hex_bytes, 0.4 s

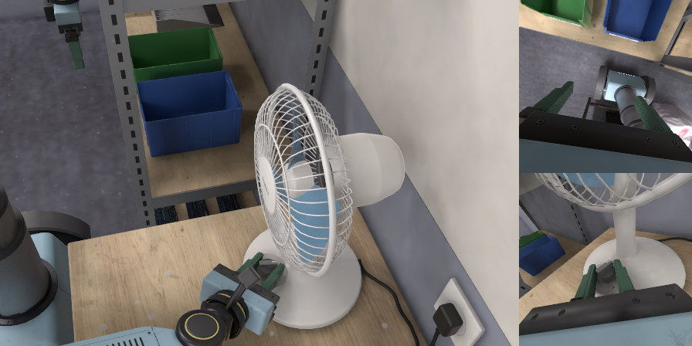R 57 785 485, 48 33 81, 86 -1 -51, 31. L -360 733 995, 0 100 0, 28 0 -96, 110. Camera 837, 4 75 66, 100 -6 0

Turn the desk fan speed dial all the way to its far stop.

7F57FC8014907E5930C42800800800800800800000
